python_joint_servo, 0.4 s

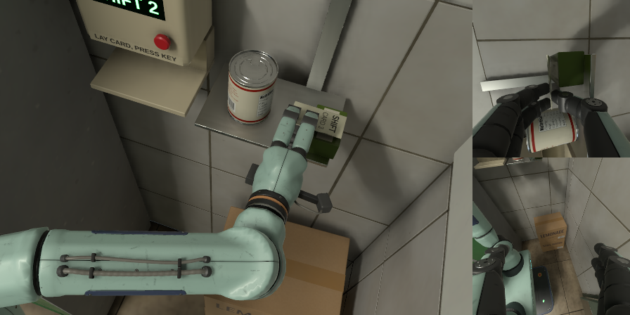R joints -55 -15 -17 103 -11 81 30, 345 -30 1234, 14 73 -67, 95 -28 -11, 152, tips 0 -92 177, 15 90 178, -15 90 178. L joints 36 -11 17 101 -118 79 70, 387 723 1278, 8 98 -20, -2 -20 -98, 0, tips 0 10 176, 15 -10 178, -15 -10 178. Torso joints 341. Camera 372 302 1841, -11 50 -86, 96 28 4
right.servo_j([-0.968, -0.267, -0.300, 1.797, -0.186, 1.413, 0.525])
right.gripper.move(0.152)
right.move_thumb(0.000, -0.092, 0.177)
right.move_index(0.015, 0.090, 0.178)
right.move_middle(-0.015, 0.090, 0.178)
left.servo_j([0.633, -0.200, 0.300, 1.760, -2.059, 1.372, 1.217])
left.gripper.move(0.000)
left.move_thumb(0.000, 0.010, 0.176)
left.move_index(0.015, -0.010, 0.178)
left.move_middle(-0.015, -0.010, 0.178)
torso.move(0.341)

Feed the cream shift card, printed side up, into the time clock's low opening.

right.servo_j([-0.968, -0.268, -0.300, 1.799, -0.186, 1.412, 0.525])
left.servo_j([0.593, -0.295, 0.382, 1.883, -2.099, 1.532, 1.194])
left.move_thumb(0.000, 0.000, 0.171)
left.move_index(0.015, -0.002, 0.175)
left.move_middle(-0.015, -0.002, 0.175)
